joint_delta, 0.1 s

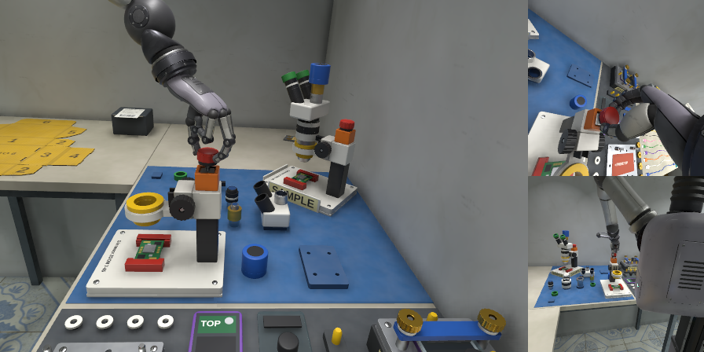R joints 139 15 -67 115 28 -9 19, 217 -573 220, -4 1 -100, -21 -98 -1, 27, tips 12 20 104, 20 59 105, 5 60 105, -9 37 47. Torso joints 825. Base. Camera -253 -767 413, 89 19 -42, 24 -97 7

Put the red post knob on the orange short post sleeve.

R497505504500501506501485t502514496i499494499m500493498r500500500 B500500500
